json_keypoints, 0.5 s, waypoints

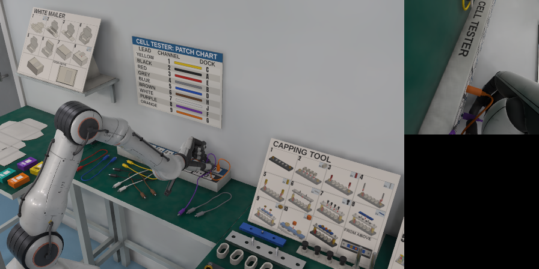R 740 -309 65, 59 -70 -41, 78 63 6, 0, tips 23 52 153, 26 79 157, 9 64 89, -15 61 79, -31 59 72. Base. Camera -620 -691 983, 83 26 -49, 29 -96 -1
{"arm": {"points": [668.9, -225.4, 113.5, 732.1, -315.1, 64.0, 747.7, -302.6, 65.1], "thumb": [23.3, 52.1, 153.5], "index": [25.8, 79.4, 156.7], "middle": [8.9, 64.0, 88.6], "ring": [-14.6, 60.5, 79.4], "little": [-31.2, 59.5, 72.2]}, "base": [0.0, 0.0, 0.000]}

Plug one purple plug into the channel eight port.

{"arm": {"points": [666.0, -225.8, 97.9, 728.8, -315.8, 48.3, 744.8, -302.9, 49.4], "thumb": [26.6, 67.0, 147.1], "index": [28.8, 63.8, 148.4], "middle": [8.9, 63.3, 88.9], "ring": [-14.9, 60.6, 79.1], "little": [-30.4, 59.1, 72.8]}}
